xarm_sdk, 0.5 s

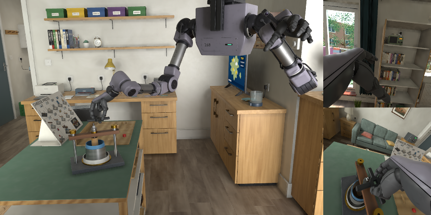R 602 -391 239, 21 3 -98, 25 -97 3, 31, tips 15 24 124, 22 69 126, 5 70 125, -12 43 56, -28 40 51. L 566 430 598, 79 -15 -59, -46 -78 -42, 96, tips 15 12 123, 26 -105 124, 5 -106 125, -16 -106 122, -40 -102 103. Base. Camera 1449 650 607, -77 -59 -24, -60 80 -2
right.set_servo_cartesian([602.4, -391.4, 238.6, 178.3, -12.4, 15.0])
right.set_gripper_position(272)
right.move_thumb(14.7, 23.6, 123.9)
right.move_index(22.4, 69.1, 125.7)
right.move_middle(5.0, 69.7, 125.0)
right.move_ring(-11.8, 42.7, 55.7)
right.move_little(-27.6, 39.6, 50.7)
left.set_servo_cartesian([565.9, 429.7, 598.3, -144.4, -43.6, -56.8])
left.set_gripper_position(850)
left.move_thumb(15.0, 12.0, 123.1)
left.move_index(25.9, -105.4, 124.4)
left.move_middle(5.0, -106.2, 125.3)
left.move_ring(-16.1, -106.4, 121.7)
left.move_little(-39.7, -102.0, 103.2)
base.move(0.0, 0.0, 0.0)

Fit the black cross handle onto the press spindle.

right.set_servo_cartesian([628.4, -402.8, 221.4, 178.2, -13.6, 15.8])
right.set_gripper_position(139)
right.move_thumb(19.1, 57.7, 111.1)
right.move_index(20.5, 51.0, 120.3)
right.move_middle(5.0, 53.7, 118.9)
right.move_ring(-11.7, 42.8, 55.6)
right.move_little(-27.3, 39.3, 51.5)
left.set_servo_cartesian([565.9, 429.6, 598.1, -144.4, -43.6, -56.7])
base.move(0.2, 0.0, 0.0)
